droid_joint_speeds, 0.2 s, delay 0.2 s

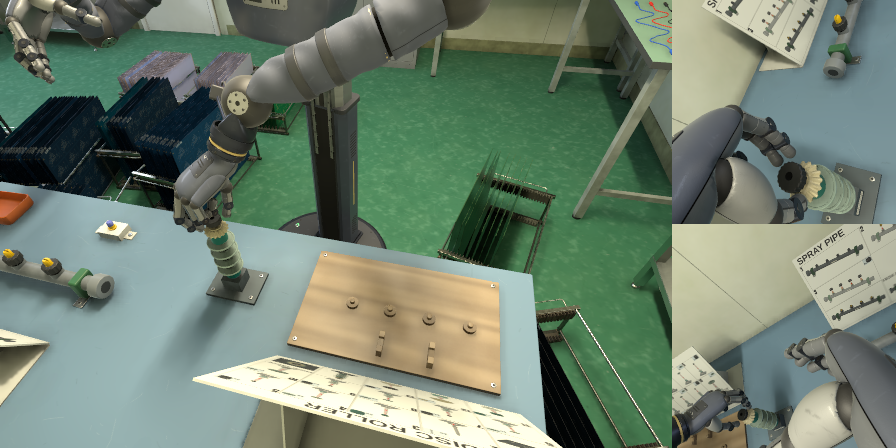R joints 45 41 -21 122 -110 78 -86, 510 -100 436, -1 90 -44, 93 -15 -33, 96, tips 15 -12 123, 21 106 124, 4 106 125, -13 107 122, -28 104 102. L joints 100 49 -121 108 60 -36 47, 550 168 199, 0 0 -100, -87 49 0, 35, tips 15 -22 124, 24 -72 126, 7 -72 125, -10 -40 66, -21 -39 60. Torso joints 853. Base. Camera 840 617 676, -57 -38 -73, -51 86 -4

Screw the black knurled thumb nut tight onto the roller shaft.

[0.01, -0.01, -0.01, -0.01, -0.01, 0.00, 0.00, 0.00, 0.000, 0.000, 0.000, 0.000, 0.000, 0.000, 0.000, 0.000, 0.000, 0.000, 0.000, 0.000, 0.000, 0.000, 0.000, -0.28, -0.41, 0.35, 0.04, -0.32, -1.56, 1.92, 0.63, 0.000, 0.000, 0.000, 0.000, 0.000, 0.000, 0.000, 0.000, 0.000, 0.000, 0.000, 0.000, 0.000, 0.000, 0.000, -0.001, 0.000, 0.000, 0.00]
